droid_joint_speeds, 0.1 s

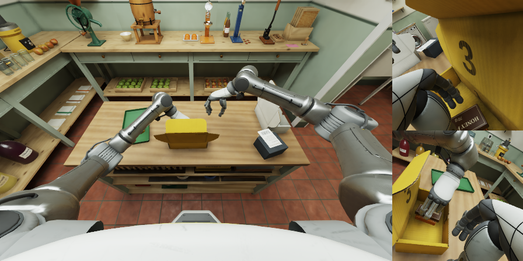R joints 57 47 -53 103 85 -64 -7, 629 -99 982, -15 1 -99, 36 93 -4, 40, tips 14 22 134, 25 79 135, 7 79 135, -11 80 132. L joints 39 25 -33 93 77 -91 -46, 572 71 864, -14 2 -99, 18 98 0, 48, tips 13 -19 134, 26 -83 136, 7 -83 135, -11 -45 67. Torso joints 784. Base. Head 0 52. Camera 132 0 1475, 61 0 -79, 0 -100 0

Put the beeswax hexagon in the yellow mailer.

[0.00, 0.00, 0.00, -0.01, 0.00, 0.00, 0.00, 0.62, 0.000, 0.000, 0.000, 0.000, 0.000, 0.000, 0.000, 0.000, 0.000, 0.000, 0.000, 0.000, 0.20, 0.13, 0.16, 0.01, 0.23, -0.19, 0.08, 0.54, 0.000, 0.000, 0.000, 0.000, 0.000, 0.000, 0.000, 0.000, 0.000, 0.000, 0.000, 0.000, 0.000, 0.000, 0.000, 0.00, 0.00, 0.00]
